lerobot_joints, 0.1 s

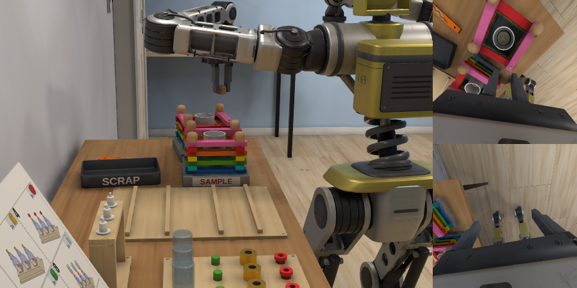R joints 103 20 -85 98 -76 97 -101, 403 -31 243, 0 0 -100, 0 -100 0, 110. L joints 124 79 -112 125 101 -96 63, 331 324 201, 0 1 -100, 31 -95 -1, 26. Torso joints 376. Base. Camera -1271 658 509, 94 -19 -28, -19 -98 1
{"right_j1.pos": 103.4, "right_j2.pos": 20.2, "right_j3.pos": -85.2, "right_j4.pos": 97.6, "right_j5.pos": -76.2, "right_j6.pos": 97.5, "right_j7.pos": -101.2, "right_grip.pos": 100, "left_j1.pos": 124.0, "left_j2.pos": 79.5, "left_j3.pos": -112.1, "left_j4.pos": 125.0, "left_j5.pos": 101.2, "left_j6.pos": -96.2, "left_j7.pos": 63.2, "left_grip.pos": 23, "t1.pos": 375.5, "forward.pos": 0.0, "left.pos": 0.0, "turn_left.pos": 0.0}

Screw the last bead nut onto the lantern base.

{"right_j1.pos": 103.4, "right_j2.pos": 20.2, "right_j3.pos": -85.3, "right_j4.pos": 97.6, "right_j5.pos": -76.2, "right_j6.pos": 97.5, "right_j7.pos": -101.2, "right_grip.pos": 100, "left_j1.pos": 121.0, "left_j2.pos": 77.8, "left_j3.pos": -113.0, "left_j4.pos": 127.9, "left_j5.pos": 99.5, "left_j6.pos": -91.8, "left_j7.pos": 71.8, "left_grip.pos": 0, "t1.pos": 375.6, "forward.pos": 0.0, "left.pos": 0.0, "turn_left.pos": 0.0}
